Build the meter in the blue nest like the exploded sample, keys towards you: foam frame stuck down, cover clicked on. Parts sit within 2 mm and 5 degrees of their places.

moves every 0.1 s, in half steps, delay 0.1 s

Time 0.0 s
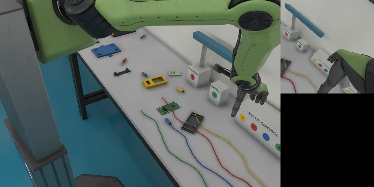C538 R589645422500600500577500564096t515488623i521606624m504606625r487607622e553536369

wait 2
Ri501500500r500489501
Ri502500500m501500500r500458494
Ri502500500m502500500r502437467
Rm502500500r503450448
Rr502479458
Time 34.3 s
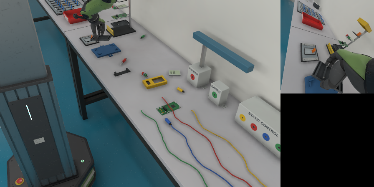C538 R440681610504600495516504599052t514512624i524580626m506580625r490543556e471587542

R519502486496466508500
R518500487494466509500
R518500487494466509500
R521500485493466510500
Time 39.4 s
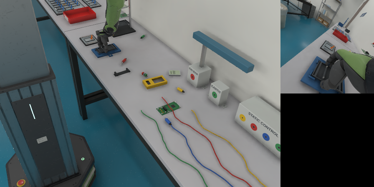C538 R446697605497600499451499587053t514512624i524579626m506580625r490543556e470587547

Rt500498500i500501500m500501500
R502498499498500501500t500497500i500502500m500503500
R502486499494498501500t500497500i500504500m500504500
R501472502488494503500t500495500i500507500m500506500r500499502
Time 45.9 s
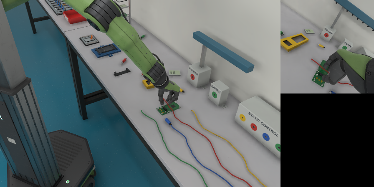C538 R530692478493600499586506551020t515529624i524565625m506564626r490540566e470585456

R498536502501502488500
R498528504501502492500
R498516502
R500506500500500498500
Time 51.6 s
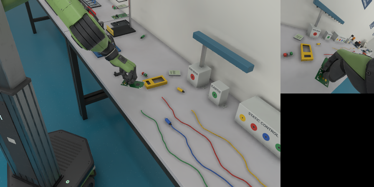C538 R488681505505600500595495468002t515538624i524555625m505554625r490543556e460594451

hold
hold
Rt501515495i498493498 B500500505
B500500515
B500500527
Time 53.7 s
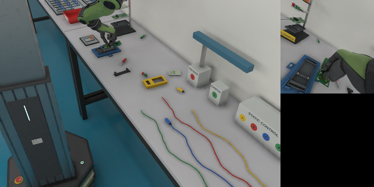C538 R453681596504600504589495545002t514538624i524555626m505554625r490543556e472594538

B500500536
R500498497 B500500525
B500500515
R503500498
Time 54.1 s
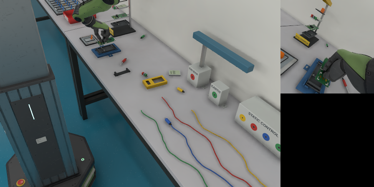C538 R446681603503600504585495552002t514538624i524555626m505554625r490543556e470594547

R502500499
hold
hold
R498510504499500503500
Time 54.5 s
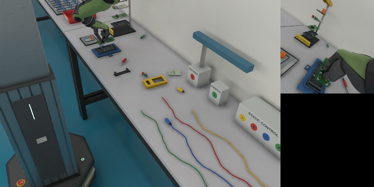C538 R446681603503600504585495552002t514538624i524555626m505554625r490543556e470594547

R495520508499498506500
R495526508499498506500m501493497
R499522503499500506500
R500514500499500503500
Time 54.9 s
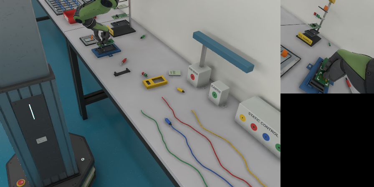C538 R445686604499600504585499553002t515538624i524555626m507555625r490543556e468598545

hold
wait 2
R498500501
hold
R500506500499504498500
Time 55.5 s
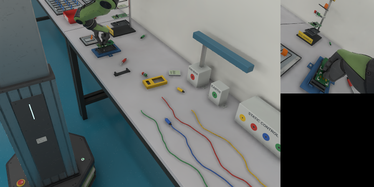C538 R445687604499600503585499553002t515538624i524555626m507555625r490543556e467599544

R499512498497508495500
R497510499498508497500
hold
R500500500500500500500
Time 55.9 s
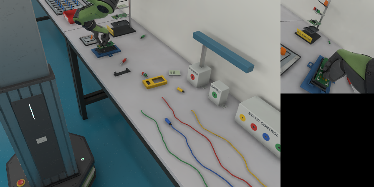C538 R445689604501600502587498549002t515538624i524555626m507555625r490543556e465603543

hold
hold
R501500497
R502500496
hold
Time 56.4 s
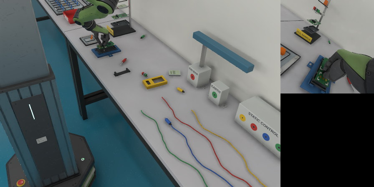C538 R445689604501600502587498549002t515538624i524555626m507555625r490543556e465603542

Rt502515494m498492496
hold
hold
hold
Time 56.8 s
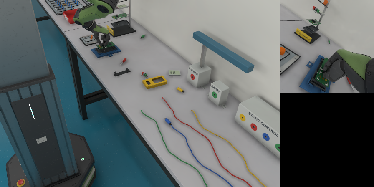C538 R446689604501600502587498549002t515538624i524555626m505555625r490543556e465602542

hold
R498498501
hold
R499500503
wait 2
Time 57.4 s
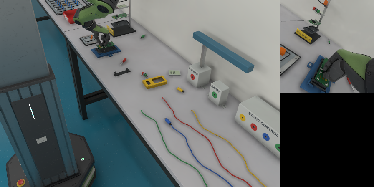C538 R445689604501600502587498549002t515538624i524555626m505555625r490543556e465603543

R499500498501496502500
R499500498500492504500
hold
hold
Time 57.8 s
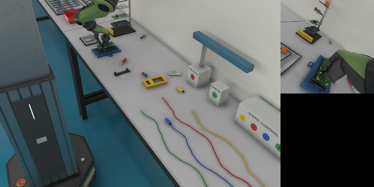C538 R445689604499600502585500553002t515538624i524555626m505555625r490543556e466601543

hold
R499504498
R499514498e500516500
R500524500e501526502
R500526500e501528502
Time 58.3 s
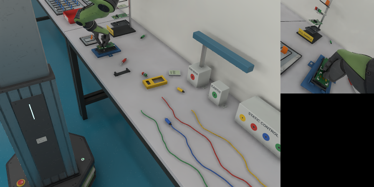C538 R445691604499600502585500552002t515538624i524555626m505555625r490543556e466604543

R500516500e501518502
hold
hold
hold
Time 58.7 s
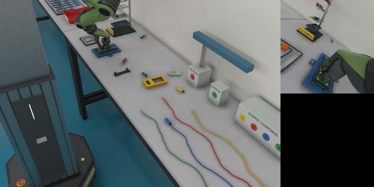C538 R445694604499600502585500552002t515538624i524555626m505555625r490543556e466606543

hold
Rt500509497i499495498m500496498
R497498499t500502500i500499500m500499500
Rt500499500i500501500m500501500
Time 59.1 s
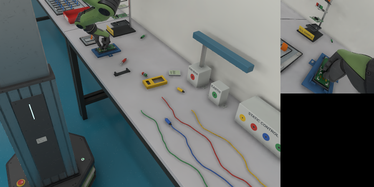C538 R445694604499600502585500552003t515537624i524555626m505555625r490543556e466606543

R500496500t500498500i500503500m500503500
R500484500502500499500t500497500i500504500m500503500
R499470498503498498500t500496500i500506500m500505500r500499502
R499454498507498496500i500504500r500499505
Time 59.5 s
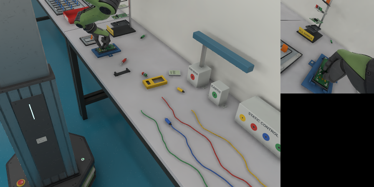C538 R445690604500600504585498553011t514534624i524560626m505559626r490543556e468602545

R499448498507498496500r500497506
R498464501505498497500m501501500r500498506
R500488500r500499505
hold
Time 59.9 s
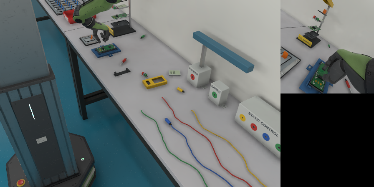C538 R445683604502600507584494554015t515532624i524562626m506561626r490540564e471594550

Rr500500502
hold
Rr500500501
Rt500499500i500502500m500500499
Rt500490502i499513502m499493494
Rt500474502i498528502m499482476
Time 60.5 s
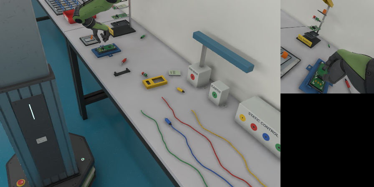C538 R445683604502600507584494554016t515531624i524563626m506561625r490540566e471594550

Rt501463500i495536499m499483461
Rt501467497i495530496m501492464
Ri494516495m501500475
Rm501500488
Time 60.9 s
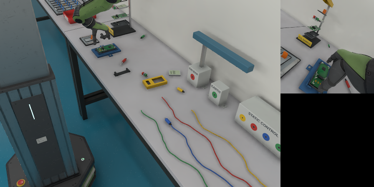C538 R445683604502600507584494554065t515493625i519603625m506543583r490540566e471594550

Rm500500495
Rm500500498
B498500501
B491500502
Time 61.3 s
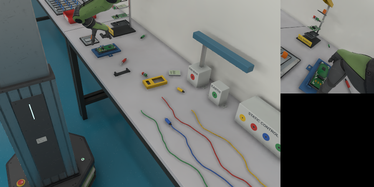C538 R445683604502600507584494554069t515488623i516601625m506544575r490540566e472594550

B480500503
B469500504
B460500505
B451500507
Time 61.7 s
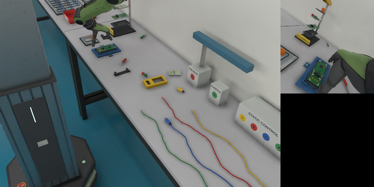C538 R449683596502600507584494555069t515488623i516601625m506544574r490540566e476594541

B444500508
B438499509
B434499509
B431499508
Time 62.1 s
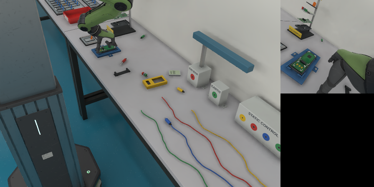C538 R458683577502600507582494557069t515488623i516601625m506544574r490540566e488594521

B431500507
B432499508
B433499510
B437499509
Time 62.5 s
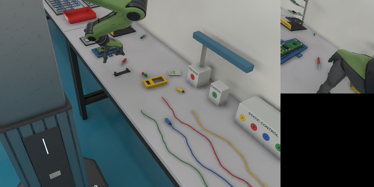C538 R470683553502600507581494559069t515488623i516601625m506544574r490540566e501594499

B444500506
B451500505
B459500505
B468500505
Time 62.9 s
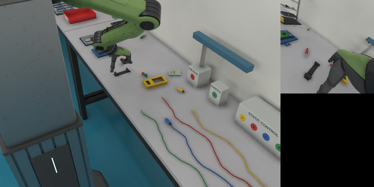C538 R480683534501600507580494560069t515488623i516601625m506544574r490540566e511594482

B478500503
B489500502
hold
hold
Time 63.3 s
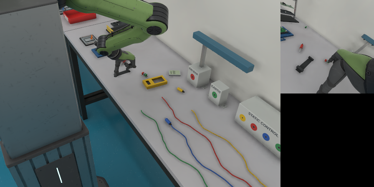C538 R484683528501600507579494561069t515488623i516601625m506544574r490540566e514594477

hold
hold
hold
hold
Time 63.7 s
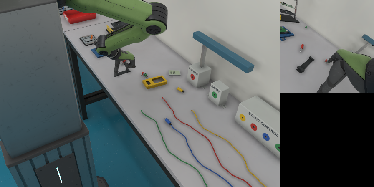C538 R483683529501600507579494561069t515488623i516601625m506544574r490540566e514594478

hold
R503500505499498498500i499500500
R522494534503488492500t500508501i500492500
R543488565504478486500t500511501i500489500
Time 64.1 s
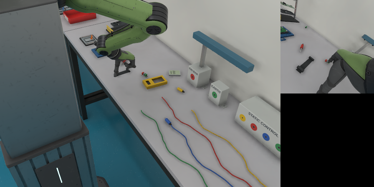C538 R484683530502600507578494562069t515488623i515601625m506544574r490540566e514592480

R556492581503472485500t500514501i500489500
R559496582500472487500t500512500i500491500
R562498580498472488500t500510500i500495500
R563498577496474488500t500505500i500496500
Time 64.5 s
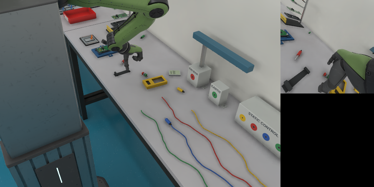C538 R496682546511599510563486576045t515505624i515586626m506544574r490540566e513580496

R567498576494474489500
R571498571491474491500t500507500i500493500m500500498r500500499
R575500565490474494500t500501500i500498500m500500499r500499500
R575500553486474496500t500508500i500493500m500500499r500500499
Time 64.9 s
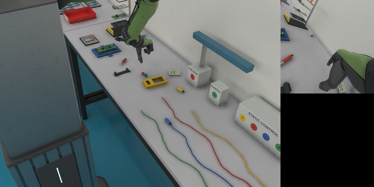C538 R511682562516598507546486588036t515511625i515581626m506544573r490540566e510573505

R576500533486474498500t500498500i500503500m500500501r500500501
R575498517487476500500
R572500500486476503500
R573500484484474504500
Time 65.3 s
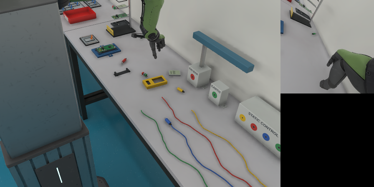C538 R528682568516599500529495596037t516511625i515583626m506544574r490540566e510574504

R570500466482474505500
R566502449481474503500
R558506434481474503500
R547508426481476503500
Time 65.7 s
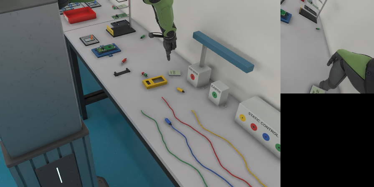C538 R542682559514598490510509599038t516510625i515583626m506544574r490540567e512577499

R527506448488486502500
hold
R499500498
R498498501500500500500
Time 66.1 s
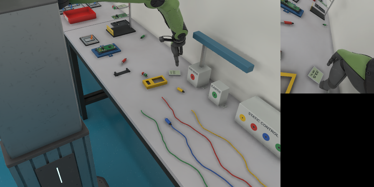C538 R547683550514598484501516599039t515510625i515583626m506544574r490540567e513577497

hold
hold
R495528491512500496500
R493558486522500491500
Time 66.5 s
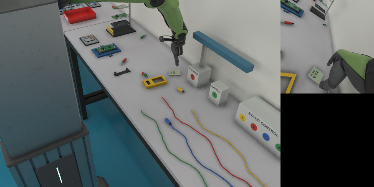C538 R547683551514598485501516599039t515510625i515583626m506544574r490540567e514579494

R491566487522502491500
R495556494516502492500
R496544497512500493500
R497534499507500496500
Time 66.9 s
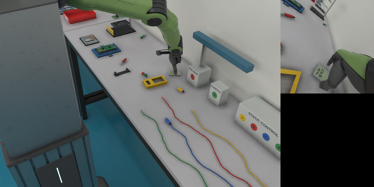C538 R546696549520598498502502600039t516510625i515583626m506544574r490540567e512595484

R498518501
R500506500502500499500
hold
hold
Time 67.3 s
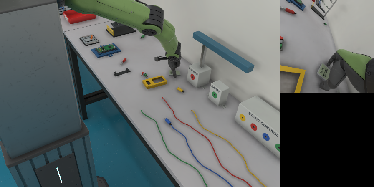C538 R546699549522598501502499600039t515510624i515583626m506544574r490540567e511598483

Rt500505500i500496500
hold
Ri500496500
Rt501505500i500495500
Ri500495500
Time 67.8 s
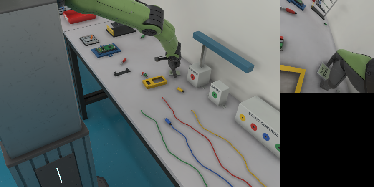C538 R546699549522598500502499600035t514512624i515580626m506544574r490540567e511598483

Ri500495500
Rt501505500i500494500
Ri500494500
Rt501505500i500494500
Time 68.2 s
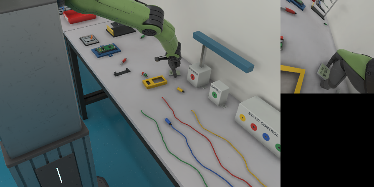C538 R546699549522598501502499600030t514514624i515574626m506544574r490540567e511598483

Rt501505500i500493500
Ri500493500
Rt501501500i501496499
Rt501509499i501490498m500500499r500500498
Rt502516498i503484496m500500497r500500497
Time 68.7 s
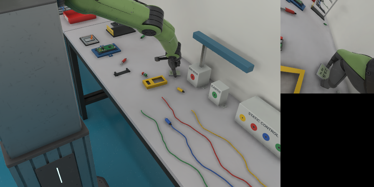C538 R546699549522598501502499600027t514515624i515571626m506544574r490540566e511598483

Rt502521496i502480494r500500497
Rm500500497r500500497
Rt502521496i502481495m500500497r500500497
Rm500500497r500500497
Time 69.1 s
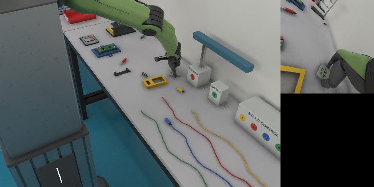C538 R546699549522598501502499600025t514516624i514569625m506544570r490540562e511598483

Rm500500497r500500497
hold
R500492500m500500497r500501497e499494498
R500478500e499478498
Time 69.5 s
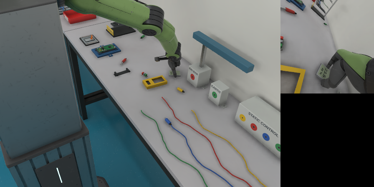C538 R546699549522598500502499600025t514517624i514570625m506544566r490540559e511598483

R501464502t502518497i503483496m500500497r500501498e500466500
R500464500t501512499i502488498r500501498e500468500
R499476498t501510499i502490498m500501498r500501499e500478500
Rr500502499
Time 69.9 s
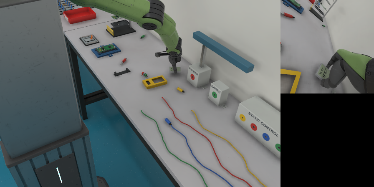C538 R546692549522598501502499600026t514516625i515570626m506544563r490542556e511591483

hold
Ri501490498
hold
hold
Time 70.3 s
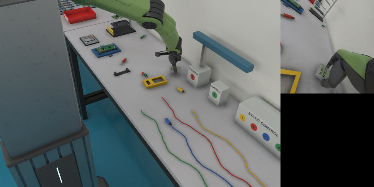C538 R546692549522598501502499600026t515516625i515570626m506545563r490543556e511592483

R499490503498500501500
R499476507496498500500
R491462518493494499500
R483456527493490499500
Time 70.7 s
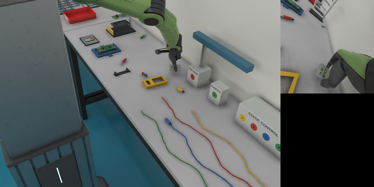C538 R546688550522598499500502600026t515516625i515570626m506545563r490544556e513586485

R461458538491486500500
R437464544490480498500
R415478540490478498500
R403492526493478499500
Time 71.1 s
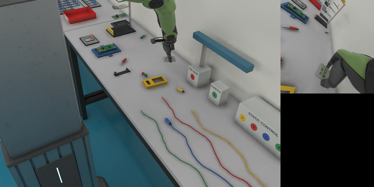C538 R534681559523597495487508599026t515516625i515570626m506545563r490544556e513574495

R396502514495478498500
R394504504497478499500
R394504497499478498500
R394500492500478500500
